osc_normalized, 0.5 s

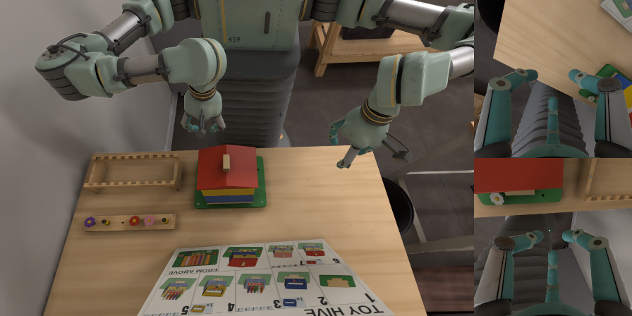R 357 -112 172, -10 -15 -98, -43 -89 17, 37, tips 0 -27 146, 23 13 146, -23 13 147. L 436 262 189, 0 0 -100, 92 -40 0, 57, tips 0 37 147, 31 -18 146, -32 -18 147. Base. Camera 734 23 705, -46 -6 -89, -7 100 -3

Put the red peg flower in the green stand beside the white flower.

[0.086, -0.237, 0.001, 0.021, -0.013, -0.580, 0.49, 0.000, 0.000, 0.000, 0.000, 0.000, 0.000, 0.000, 0.000, 0.000, -0.001, -0.002, 0.001, 0.000, 0.000, 0.000, 0.20, 0.000, 0.000, 0.000, 0.000, 0.000, 0.000, 0.000, 0.000, 0.000, 0.000, 0.000, 0.000]
